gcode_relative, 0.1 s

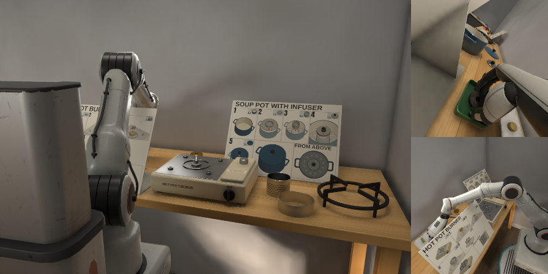R 672 325 31, 2 14 -99, 17 98 14, 47, tips 21 29 177, 34 97 179, 9 99 178, -14 60 80, -31 59 72. Base. Camera -534 -368 451, 94 22 -25, 22 -97 0

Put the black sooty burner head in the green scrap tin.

G91 G1 X0.6 Y-0.1 Z2.5 A0.0 B0.0 C0.0 S49.8
M100 (thumb) -0.1 -1.6 0.2
